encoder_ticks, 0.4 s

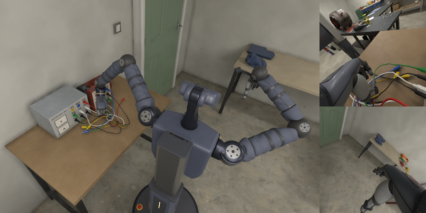R joints 119 47 -78 106 -94 97 -122, 505 -186 397, 0 0 -100, 100 0 0, 96, tips 15 -12 123, 21 106 124, 4 106 125, -13 107 122, -28 104 102. L joints 143 44 111 91 -5 67 -21, 78 640 107, -17 13 -98, 64 77 0, 4, tips 18 -33 107, 18 -61 108, 6 -43 74, -10 -40 66, -21 -39 60. Torso joints 656. Base. Camera -583 -149 1107, 66 32 -68, 49 -87 7
3398,2579,1158,3249,979,3151,660,96,15,-12,123,21,106,124,4,106,125,-13,107,122,-28,104,102,3676,2545,3314,3083,1986,2810,1806,4,18,-33,107,18,-61,108,6,-43,74,-10,-40,66,-21,-39,60,656,0,0,2048

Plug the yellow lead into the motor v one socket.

3398,2579,1158,3249,979,3151,660,96,15,-12,123,21,106,124,4,106,125,-13,107,122,-28,104,102,3619,2568,3340,3100,1944,2756,1801,0,18,-36,106,18,-56,108,6,-43,74,-10,-40,66,-21,-39,60,656,0,0,2048
